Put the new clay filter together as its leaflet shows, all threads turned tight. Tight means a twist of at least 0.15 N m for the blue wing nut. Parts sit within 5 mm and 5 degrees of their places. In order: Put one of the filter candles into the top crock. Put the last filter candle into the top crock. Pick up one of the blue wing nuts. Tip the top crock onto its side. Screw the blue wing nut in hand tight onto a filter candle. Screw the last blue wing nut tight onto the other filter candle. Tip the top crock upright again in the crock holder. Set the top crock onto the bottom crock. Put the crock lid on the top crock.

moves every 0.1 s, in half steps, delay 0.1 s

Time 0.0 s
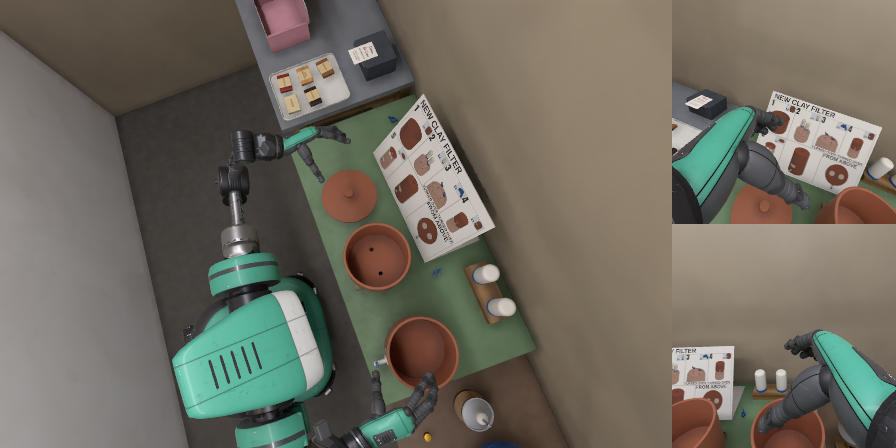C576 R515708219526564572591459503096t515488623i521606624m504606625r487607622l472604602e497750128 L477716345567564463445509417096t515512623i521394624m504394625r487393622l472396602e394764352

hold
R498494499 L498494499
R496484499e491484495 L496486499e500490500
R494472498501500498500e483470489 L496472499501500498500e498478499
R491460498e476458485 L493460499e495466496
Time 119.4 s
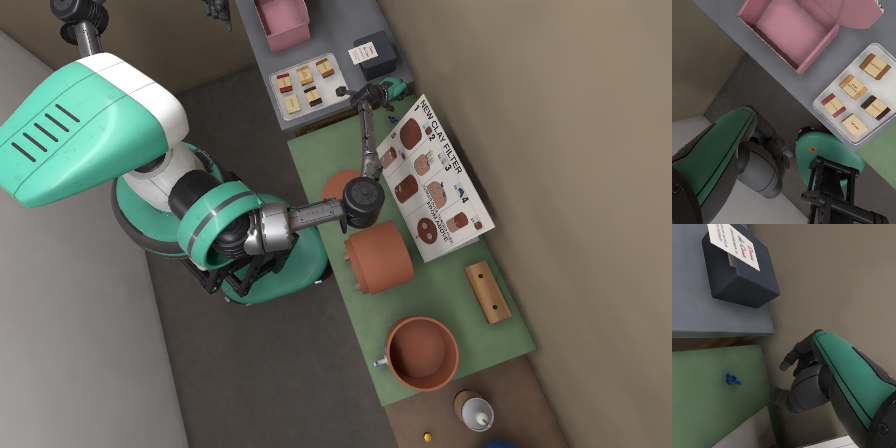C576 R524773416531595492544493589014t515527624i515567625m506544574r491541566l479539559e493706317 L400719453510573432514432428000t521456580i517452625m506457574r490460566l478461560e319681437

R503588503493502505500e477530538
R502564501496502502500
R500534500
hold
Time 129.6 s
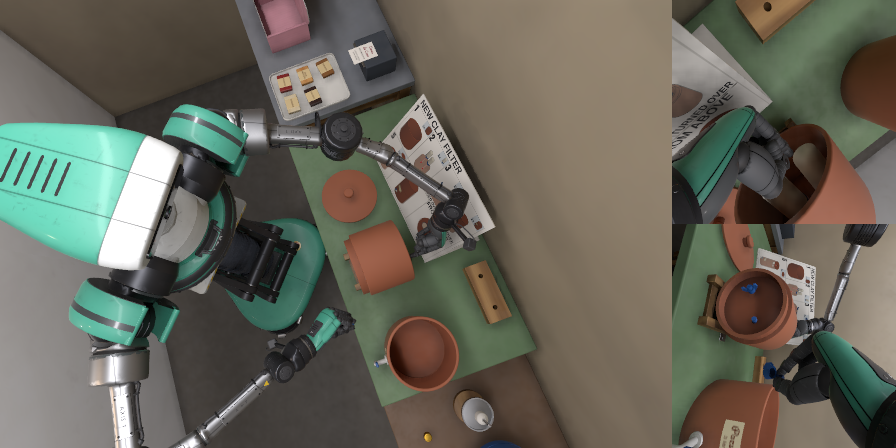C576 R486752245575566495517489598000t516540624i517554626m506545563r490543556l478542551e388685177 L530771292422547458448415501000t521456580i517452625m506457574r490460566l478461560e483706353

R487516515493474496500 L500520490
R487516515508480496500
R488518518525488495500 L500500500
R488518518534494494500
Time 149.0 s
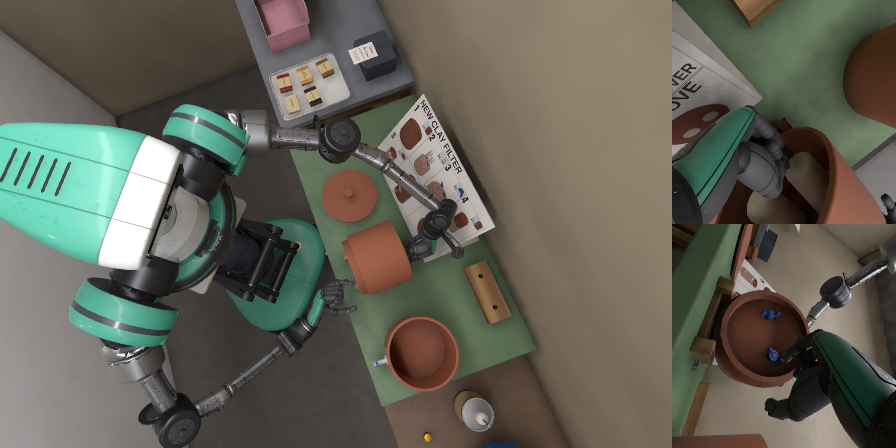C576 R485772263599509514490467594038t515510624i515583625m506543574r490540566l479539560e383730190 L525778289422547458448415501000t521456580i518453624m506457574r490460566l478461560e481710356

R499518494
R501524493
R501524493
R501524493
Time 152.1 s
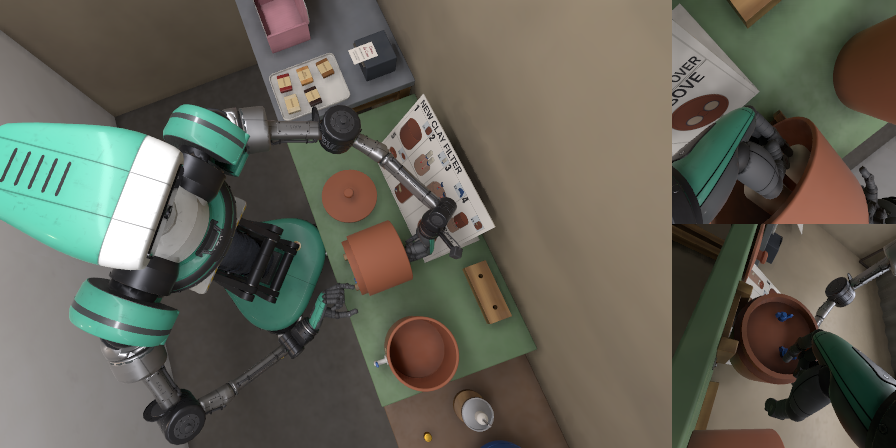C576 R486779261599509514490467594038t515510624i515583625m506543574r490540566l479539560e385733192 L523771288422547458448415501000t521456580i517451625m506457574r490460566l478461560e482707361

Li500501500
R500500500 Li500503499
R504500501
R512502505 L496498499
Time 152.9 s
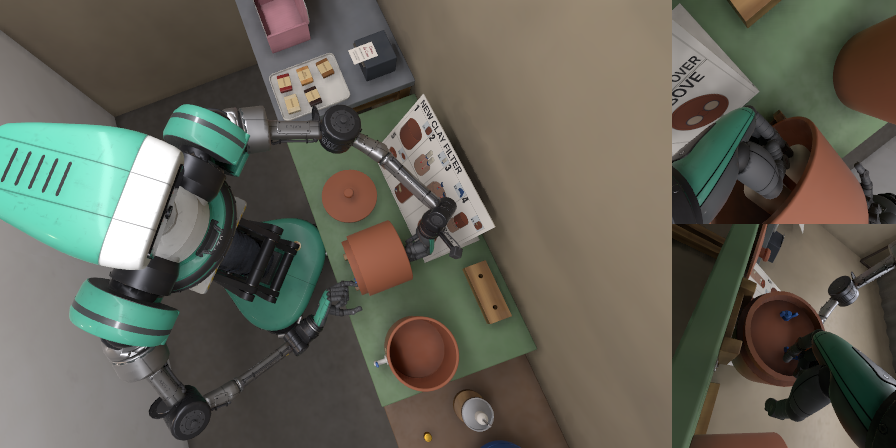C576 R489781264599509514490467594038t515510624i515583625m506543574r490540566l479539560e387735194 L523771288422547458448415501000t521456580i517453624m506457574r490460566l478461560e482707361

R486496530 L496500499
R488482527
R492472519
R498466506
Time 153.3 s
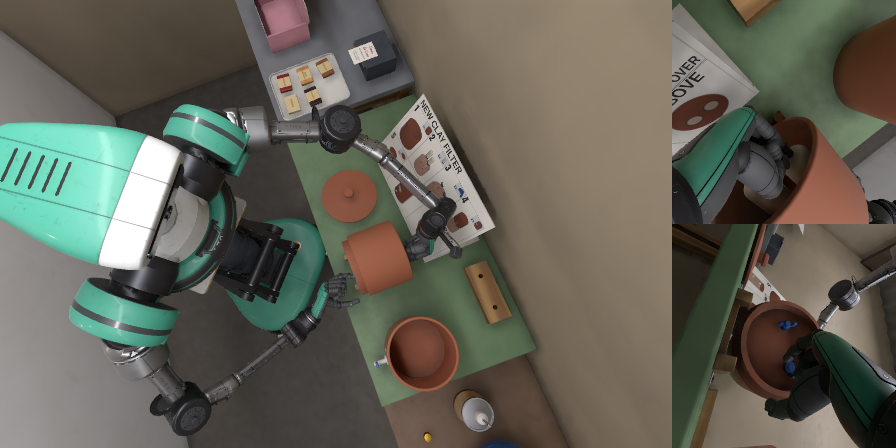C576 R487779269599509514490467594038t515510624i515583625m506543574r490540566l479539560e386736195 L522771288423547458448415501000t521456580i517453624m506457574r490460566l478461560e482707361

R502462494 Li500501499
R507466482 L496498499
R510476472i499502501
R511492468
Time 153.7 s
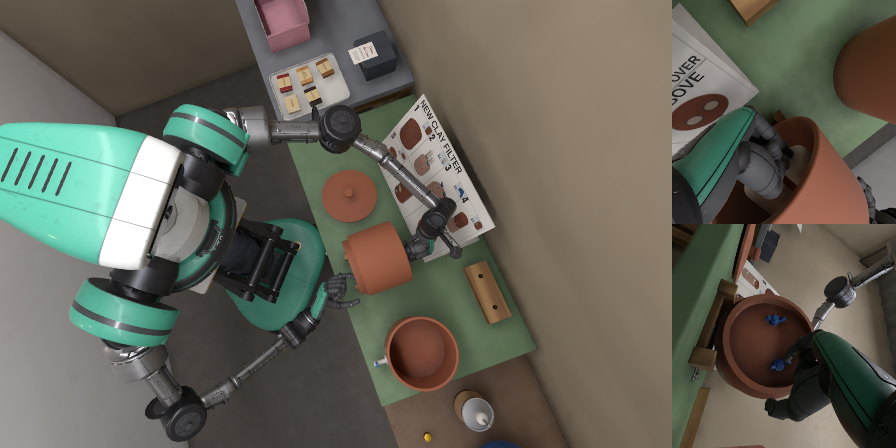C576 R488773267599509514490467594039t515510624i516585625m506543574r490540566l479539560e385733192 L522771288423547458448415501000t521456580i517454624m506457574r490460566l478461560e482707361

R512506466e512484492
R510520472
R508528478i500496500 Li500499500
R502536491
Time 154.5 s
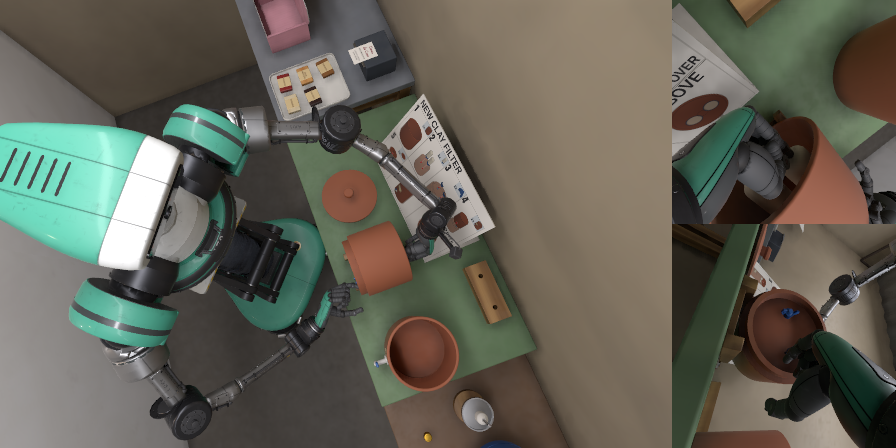C576 R489781263599509514489467594037t515510624i514581626m506543574r490540566l479539560e388734194 L522771288423547458448415501000t521456580i518454624m506457574r490460566l478461560e482707361

R486494533i501502500 Li499498500
R489480529
R492470522i501505501
R497464510i500505500 Li499498500
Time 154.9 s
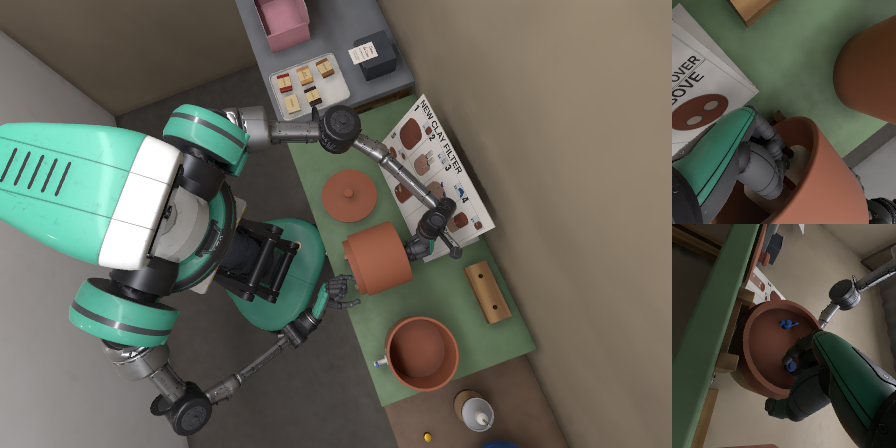C576 R487780269599509514490467594036t515510624i515579625m506543574r490540566l479539560e387736195 L522771288422547458448415501000t521456580i517453624m506457574r490460566l478461560e482707361

R500462497i500505500 Li499498501
R506466484i499504500
R510476475i499504500 Li499498500
R512490466
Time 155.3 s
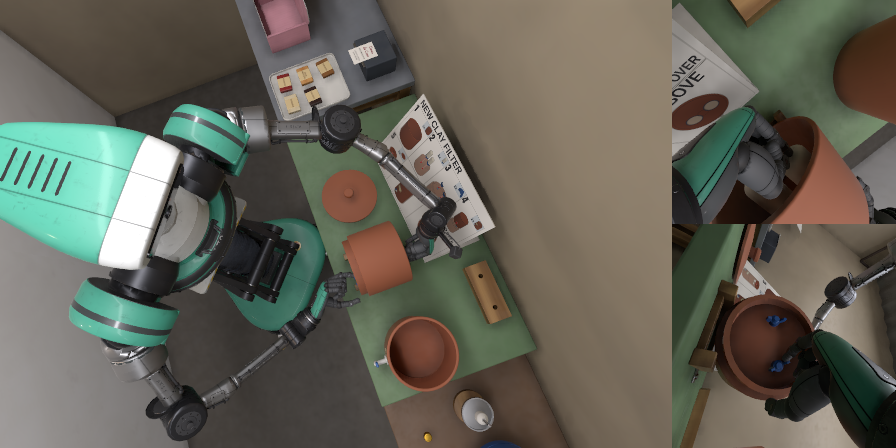C576 R488773268599509514490467594039t515510624i516585626m506543574r490540566l479539560e385734193 L522771288422547458448415501000t521456580i517450625m506457574r490460566l478461560e482707361

R512502466i499500500
R511516471i499497500
R508528478i499495500e516498503 Li499498500
R503534490i499494500 Li499497500
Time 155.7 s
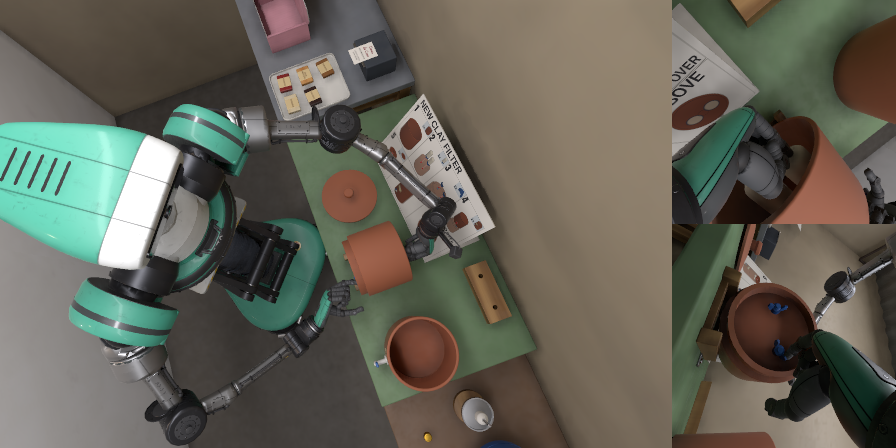C576 R490775262599509514489467594041t515510624i514588625m506543574r490540566l479539560e387732192 L522771288423547458448415501000t521456580i517452625m506457574r490460566l478461560e482707361

R499536502i500493500
R493532515i501494500 Li499496501
R488526524i502495500
R488510534
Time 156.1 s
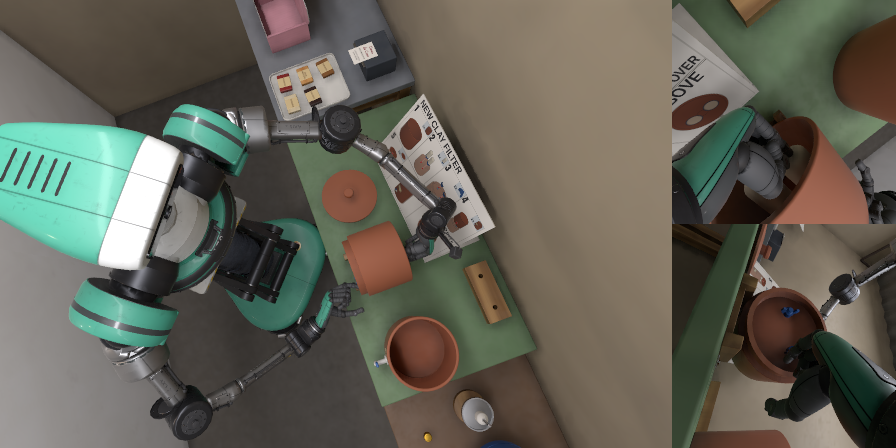C576 R490781263599509514489467594037t515510624i514581625m506543574r490540566l479539560e388734194 L522771288422547458448415501000t521456580i517451625m506457574r490460566l478461560e482707361

R488496534 Li499497500
R489480532i501503500 Li499497500
R491470524i501504500
R495466512i501505500
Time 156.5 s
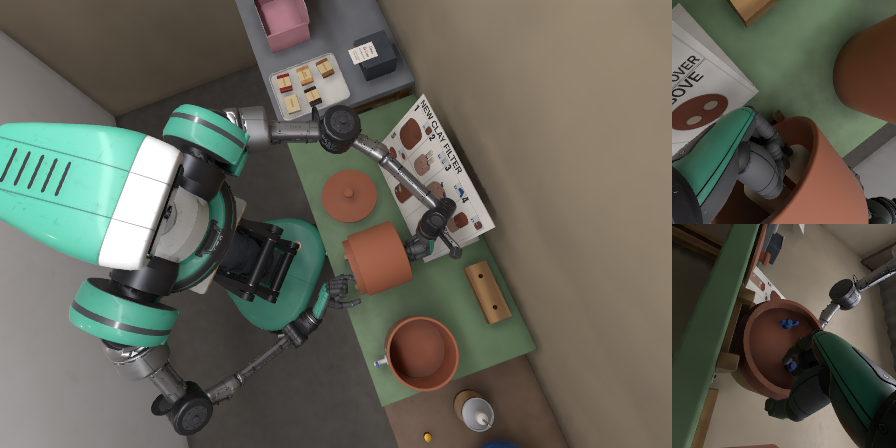C576 R488780269599509514490467594036t515510624i515579625m506543574r490540566l479539560e387736195 L522771288422547458448415501000t521456580i517450625m506457574r490460566l478461560e482707361

R500464497i500505500 Li499497500
R504466485
R510472475i499504500
R513486469i498502500 Li499497500
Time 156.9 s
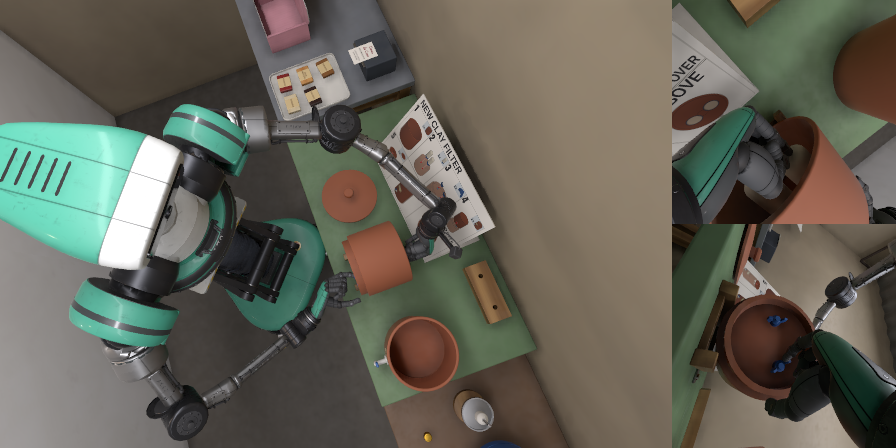C576 R488773268599509514490467594038t515510624i516584625m506543574r490540566l479539560e386734193 L522771288422547458448415501000t521456580i517450625m506457574r490460566l478461560e482707361

R514500465
R510516469i499498501
R509526476i499496501
R505534488i500495501
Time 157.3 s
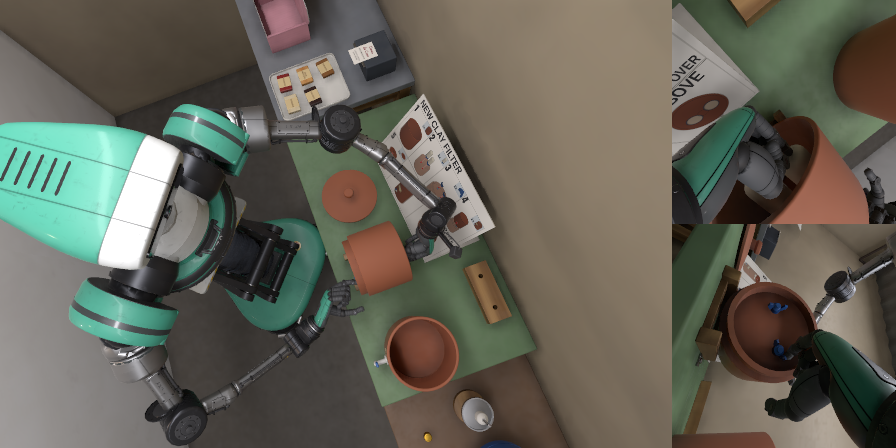C576 R490774262599509514489467594041t515510624i514589625m506543574r490540566l479539560e387732191 L522771288423547458448415501000t521456580i517449625m506457574r490460566l478461560e482707361

R500536500i501493500
R493534515e510514513
R488528524i502494500
R486512533
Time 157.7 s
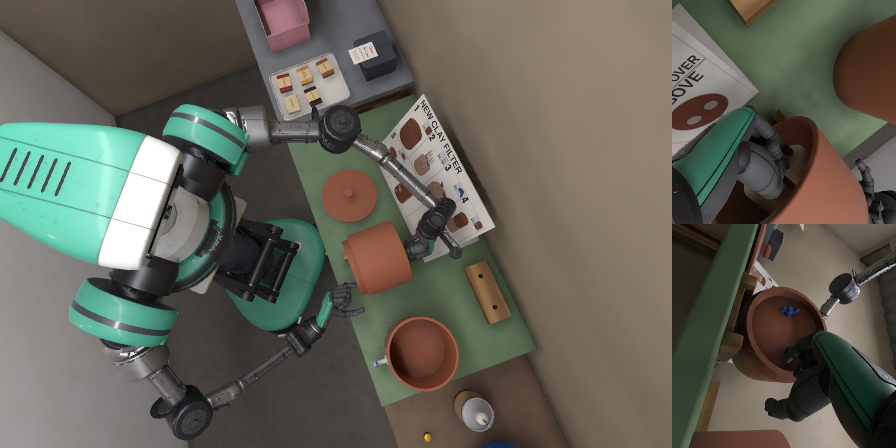C576 R490781263599509514489467594037t515510624i514581625m506543574r490540566l479539560e388734194 L522771288423547458448415501000t521456580i517450625m506457574r490460566l478461560e482707361

R486498535i501500500
R489482532i501503500
R492472525i500504500
R495470512i500505500
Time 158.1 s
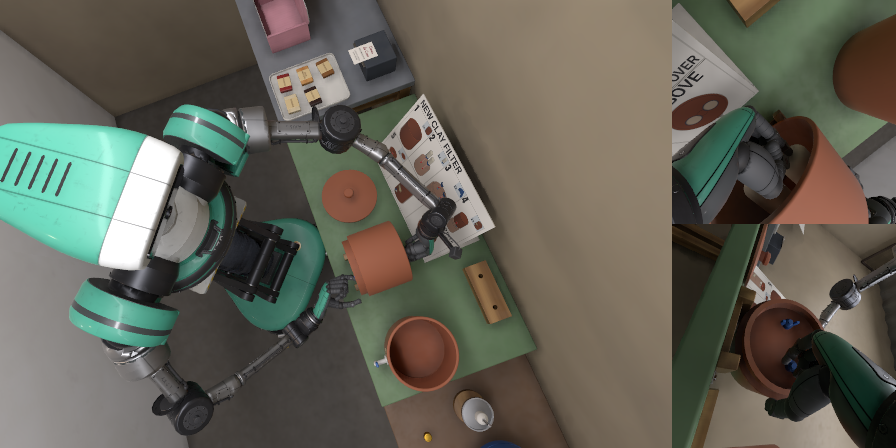C576 R488779269599509514490467594036t515510624i516580626m506543574r490540566l479539560e387736195 L522771288422547458448415501000t521456580i517449625m506457574r490460566l478461560e482707361

R500472500i499505500
R501480493
Ri499503500 L496498499i499498500
hold
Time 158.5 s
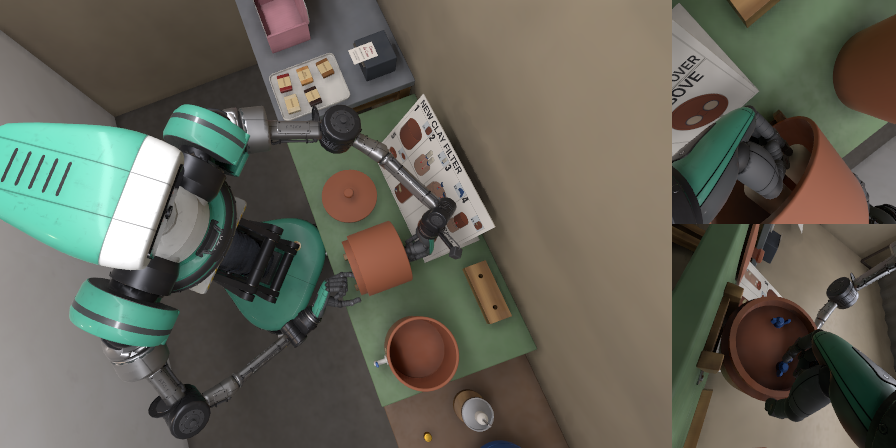C576 R488776269599510514490467594038t515510624i516584626m506543574r490540566l479539560e386735194 L522771288422547458448415501000t521456580i517449625m506457574r490460566l478461560e482707362

Ri499502499
hold
R498496499
R500488497i498501500
R501480493
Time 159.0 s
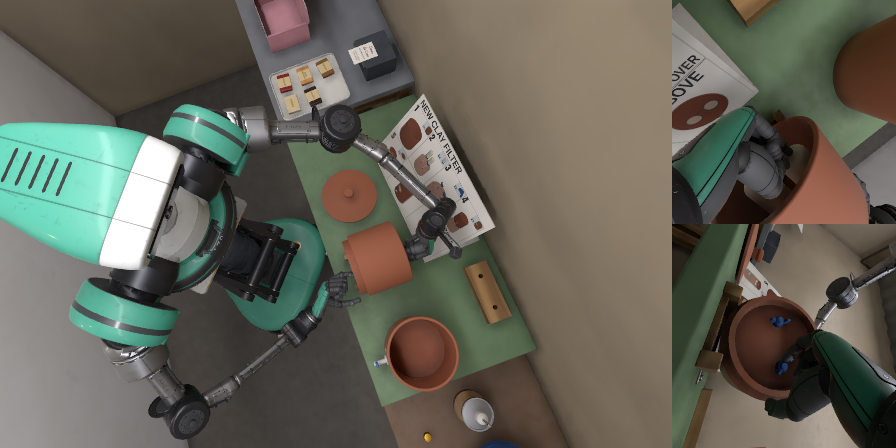C576 R488775269599509514490467594039t515510624i516584625m506543574r490540566l479539560e386735194 L522771288423547458448415501000t521456580i517449625m506457574r490460566l478461560e482707362

R503478484i498500500
R508482475
R510494469i499498500
R511506468
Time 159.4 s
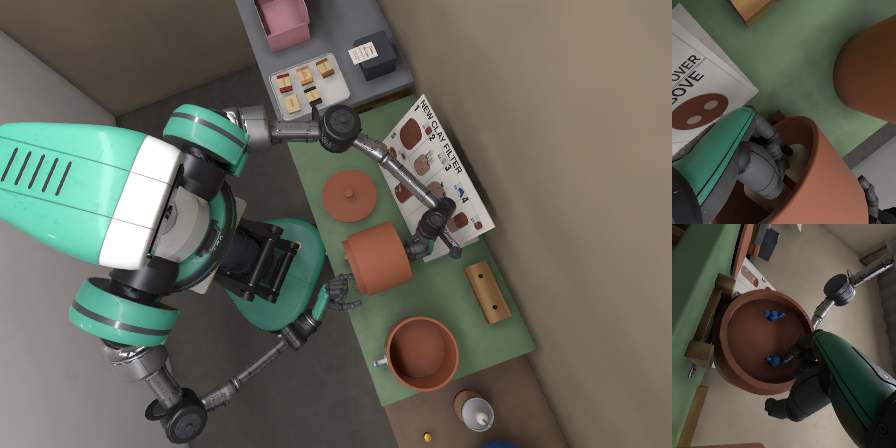C576 R489772267599509514489467594040t515510624i514587625m506543574r490540566l479539560e386732192 L522771288423547458448415501000t521456580i517450625m506457574r490460566l478461560e482707362

R507522472i501496501
R505530481i502495501
R501528496i501498500
R496522507i501500500
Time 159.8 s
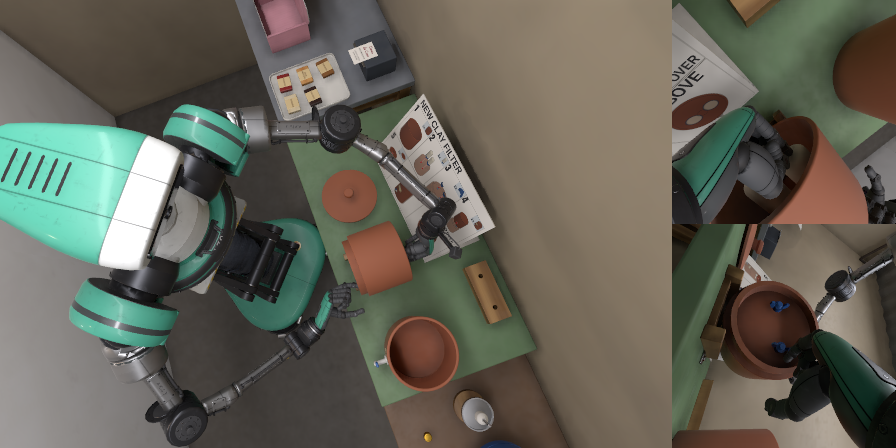C576 R491776261599509514490467594038t515510624i514583626m506543574r490540566l479539560e387732192 L522771288423547458448415501000t521456580i517450625m506457574r490460566l478461560e482707362

hold
R496504505
hold
hold
R500498500
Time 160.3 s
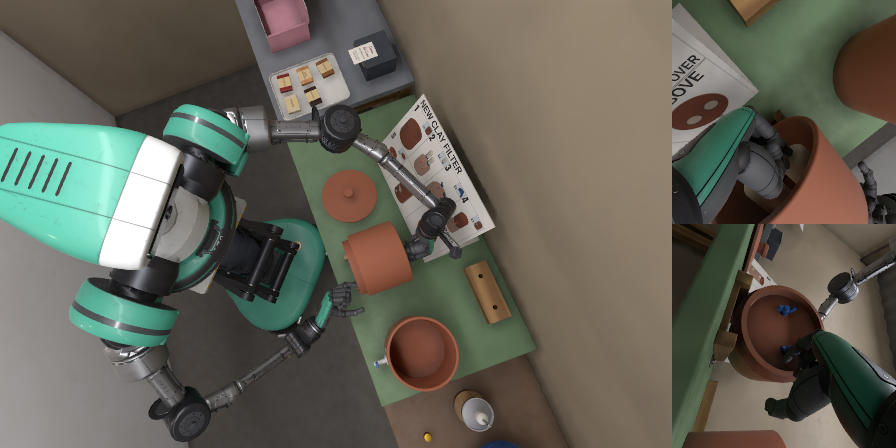C576 R490778262599509514490467594038t515510624i515583626m506543574r490540566l479539560e388733193 L522771288423547458448415501000t521456580i517450625m506457574r490460566l478461560e482707362

hold
hold
R500498500
R500496500
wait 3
R485500496t500505500i500495500
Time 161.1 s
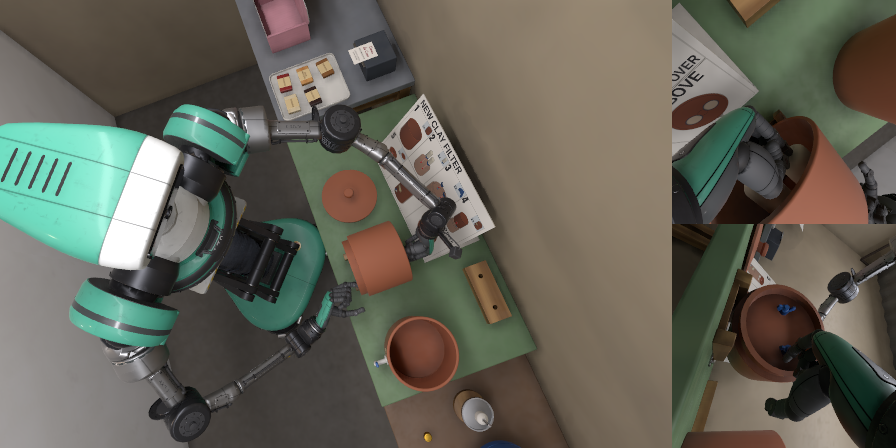C576 R491778262599509514490467594038t515510624i515583626m506543574r490540566l479539560e388733193 L522771288423547458448415501000t521456580i517450625m506457574r490460566l478461560e482707362

R475498492503500500500t500510500i500489500
R474496500510496500500t500511500i500488500
R483492512520492501500t500510500i500488500
R488492524527488502500t500510500i500494500e519502508
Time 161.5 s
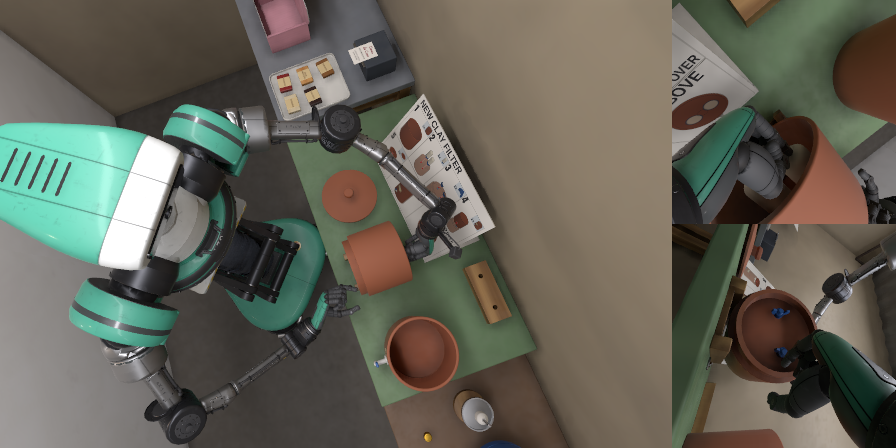C576 R487777262598509517487461591021t515521625i515571626m506543574r490540566l479539560e386733192 L522771288423547458448415501000t521456580i517450625m506457574r490460566l478461560e482707362

R490490528530486501500t500509500i500494500
R493488528532486503500t500502499i500495499
R493490528532486503500t501512496i502482495m500500498r500500498l500501498
R493490528532486503500t500501500i500498500m499500500r501500500l501500500
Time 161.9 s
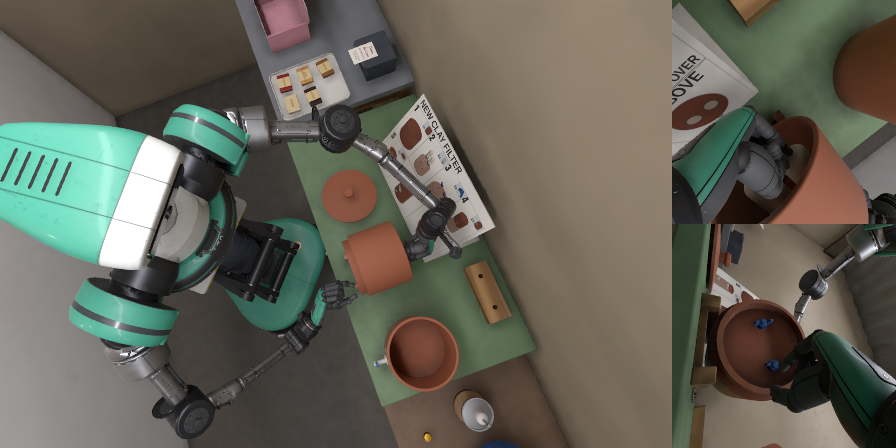C576 R485775268596505528480442579008t515529623i516561624m506543574r490540566l479539559e390735195 L522771288423547458448415501000t521456580i517450625m506457574r490460566l478461560e482707362

R493490528530486501500t500510498i501492498m500500499r500500499l500500499
R493494518520492501500t499495502i499507502m500500501r500500501l500500501
Rt499497501
hold
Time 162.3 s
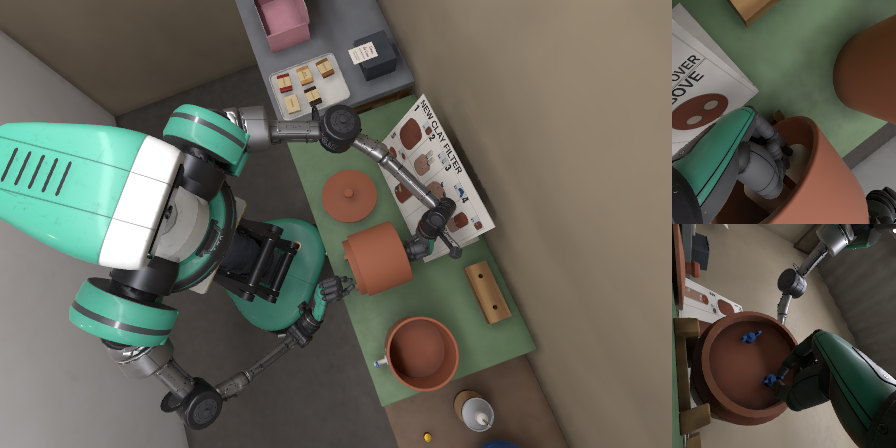C576 R484774272594502534476431569003t515533623i516559624m506543574r490540565l479539559e392737198 L522771288423547458448415501000t521456580i517450625m506457574r490460566l478461560e482707362

R500498500
hold
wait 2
R504500501
R510500503501498498500
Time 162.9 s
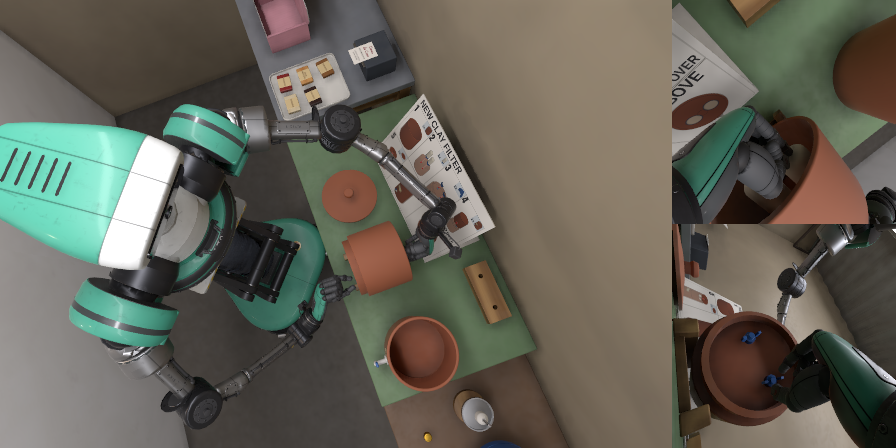C576 R484774272594502534476432569008t515530624i516563625m506543574r490540566l478539559e393737198 L522771288423547458448415501000t521456580i517450625m506457574r490460566l478461560e482707362

R515500507
R515500507
R515500507
R515500504
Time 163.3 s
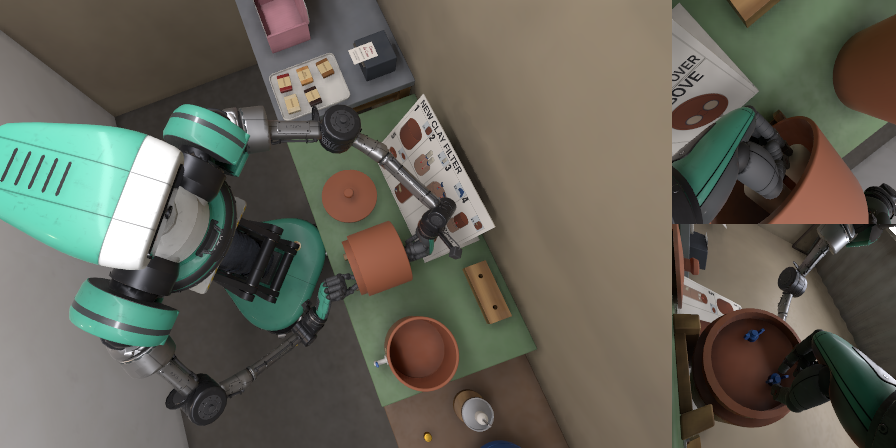C576 R487774273594501535475431568008t515530624i516563625m506543574r490540566l478539560e395738200 L522771288423547458448415501000t521456580i517450625m506457574r490460566l478461560e482707362

hold
R503498503506500502500
R500498500534502512500
R500498500565502525500
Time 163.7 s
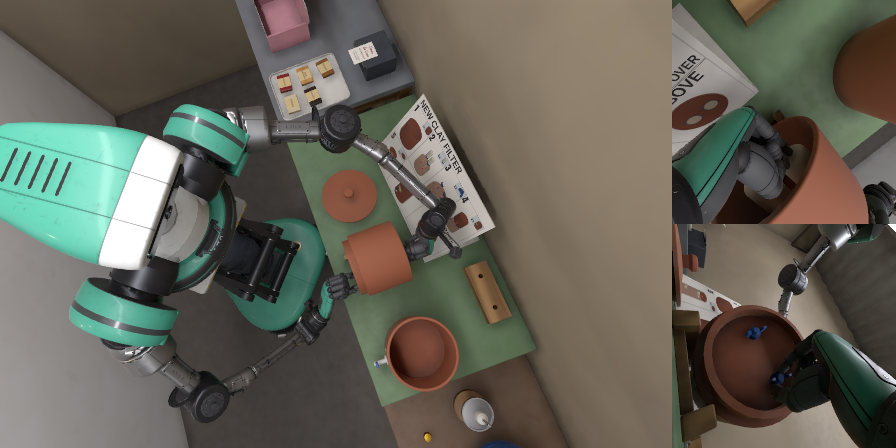C576 R489774274594501535476429566008t515530624i516563625m506543574r490540566l478539560e396738201 L522771288423547458448415501000t521456580i517450625m506457574r490460566l478461560e482707362

R498500499571500527500i499501500
R498500499562500523500e498526534
R498500499552502519500
R498500499552502519500
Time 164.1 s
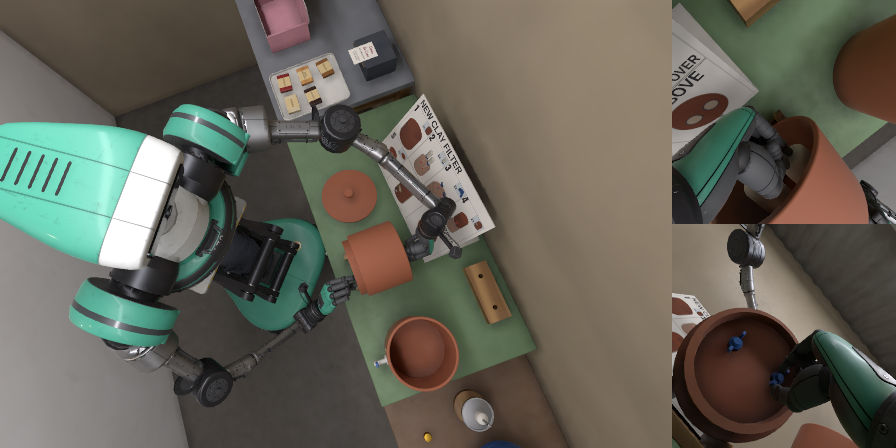C576 R489774274594501535491404528009t514530624i515564625m506543574r490540566l478539560e395744209 L522771288423547458448415501000t521456580i517450625m506457574r490460566l478461560e482707362

R498500499552502519500t501501500
R498500499550502518500 Li499497500
R498498499550502518500
R498498499550502518500
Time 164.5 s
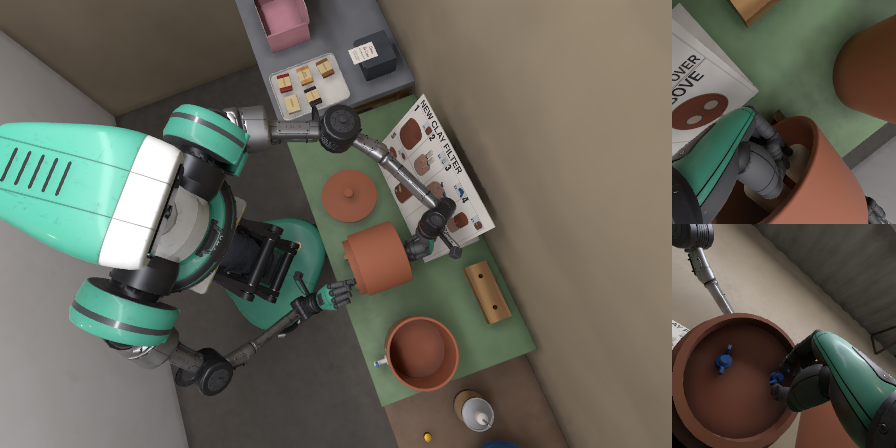C576 R489774274594501535505401489008t515530624i515564625m506543574r490540566l478539560e393750215 L522771288423547458448415501000t521456580i517450625m506457574r490460566l478461560e482707362

R498500499552500519500i500500501
R498500499552500519500
R498500499550500521500e489510514
R498500499549502520500
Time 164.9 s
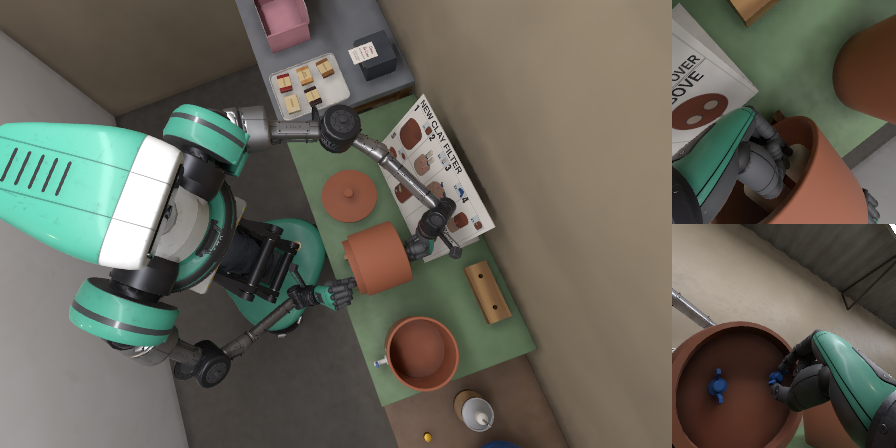C576 R489774274594501535516410459008t515530624i515564626m506543574r490540566l478539560e390752219 L522771288423547458448415501000t521456580i517450625m506457574r490460566l478461560e482707362

R501498498550502518500i499499499
R500500500552502519500
R498500499552500519500
R498500499550500521500i499501500
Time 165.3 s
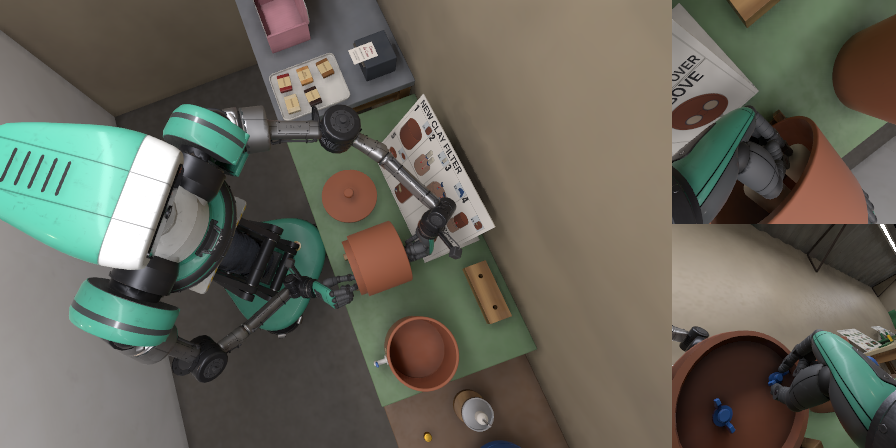C576 R489774274594501535527436428008t515530624i515563625m506543574r490540566l478539560e386754222 L522771288423547458448415501000t521456580i517450625m506457574r490460566l478461560e482707362

R498500499549500520500
R498500499550500518500e485506506
R498500499550502518500 Li499496501
R498500499552502519500i499501500
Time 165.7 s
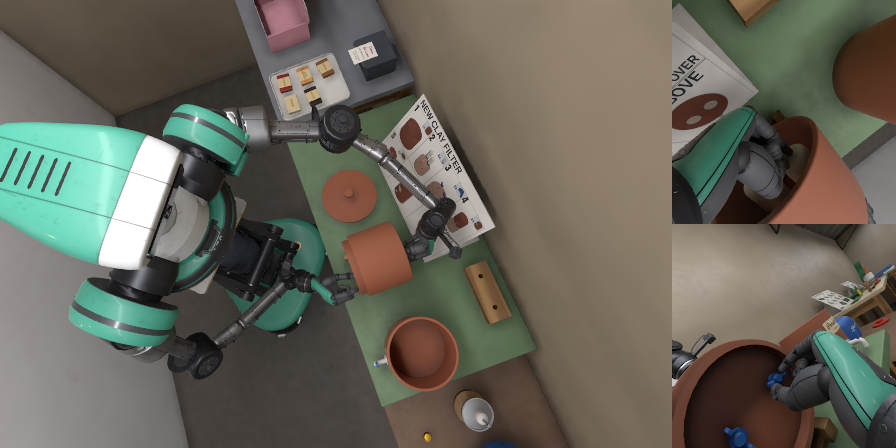C576 R489774274594501535533464413008t515530624i515563625m506543574r490540566l478539560e383755223 L522771288423547458448415501000t521456580i517450625m506457574r490460566l478461560e482707362

R497498500550500521500 L497500500
R500498500549500520500 Li500498500
R500498500550500518500i499501500 Li500499500
R500500500550500518500e486502501
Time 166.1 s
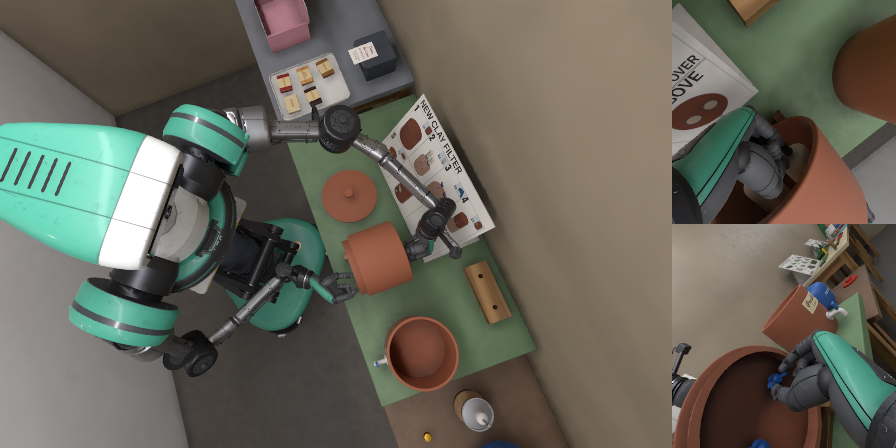C576 R489774274594501535535500406008t515530624i515563625m506543574r490540566l478539560e379757224 L522771288423547458448415501000t521456580i517449625m506457574r490460566l478461560e482707362

R498498499552500519500 L496500499
R498498499550500521500 Li500499500
R500498500550500518500 L497500500
R500498500550500518500
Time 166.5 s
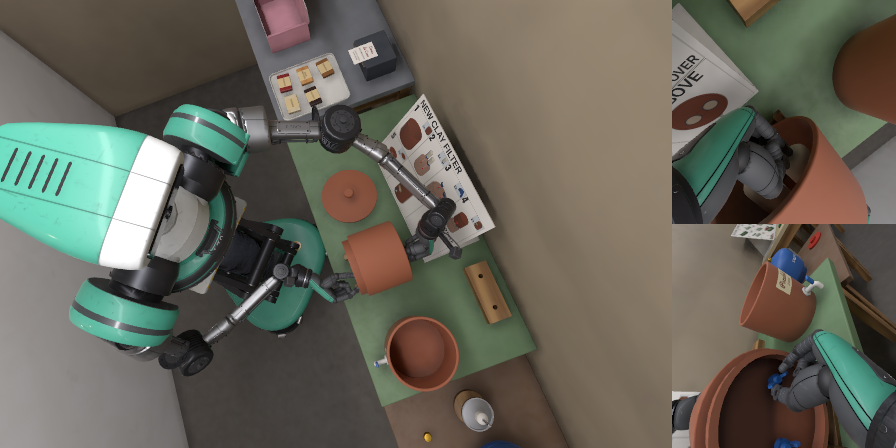C576 R489774274594501535532538413009t514530624i515564625m506543574r490540566l478539560e376757225 L522771288423547458448415501000t521456580i517450625m506457574r490460566l478461560e482707362

R498498499550502518500t502501500 L496500499i499498500
R498498499547500518500e496498492 Li499497500
R500498500531500513500 Li499497500
Rt503502500
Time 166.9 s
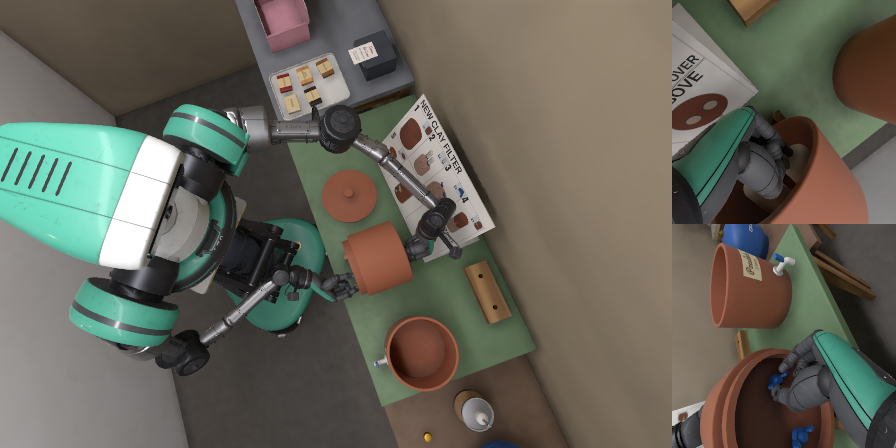C576 R489774274594501535525567431009t513529624i515564625m506543574r490540566l478539560e373757225 L522771288423547458448415501000t521456580i517451625m506457574r490460566l478461560e482707362

Li499497500
Rt504502500 Li499497500
Ri500499500 Li499497500
Li499496500
Rt504502500
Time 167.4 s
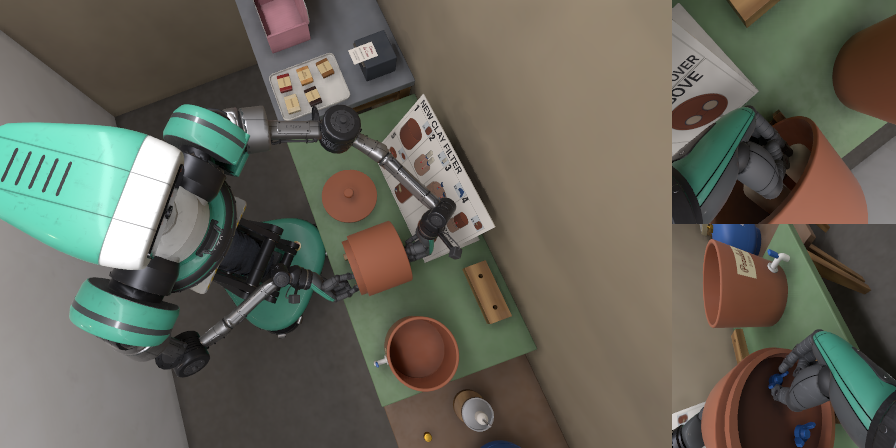C576 R489774274594501535524569432009t514530625i515563625m506543574r490540566l478539560e374757224 L522771288423547457448415501000t521456580i517450625m506457574r490460566l478461560e482707362

R500498497481500492500t505499500i500503500
R500498497447500479500i500503500
R498498499423500470500t505498499
R497498500422500469500
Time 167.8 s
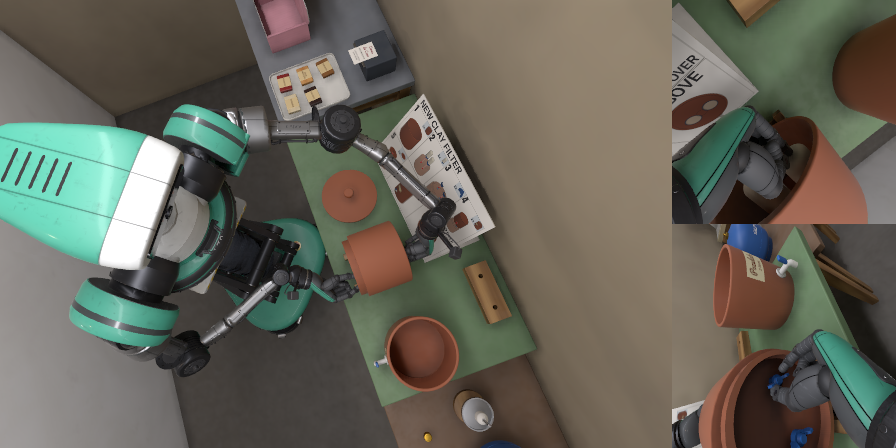C576 R489774274594501535529550418011t516528625i515565625m506543574r490540566l478539560e375757225 L522771288423547458448415501000t521456580i517450625m506457574r490460566l478461560e482707362

R493500499443500478500e515496497
R488500498472500490500t498500500
R481498495493500496500t497500501
R475500492t497500501 Li499496500
